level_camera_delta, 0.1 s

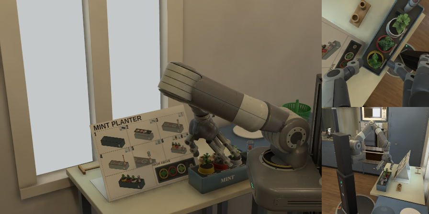R 166 923 1801, 12 97 21, 86 0 -52, 66, tips 0 -46 175, 30 120 161, 0 43 178, -30 118 163. Base. Camera 1060, 0 37 93, 100 1 0

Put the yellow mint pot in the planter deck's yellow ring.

R494460489500500500523t500488500i500504497m500511500r500506495 B500500500
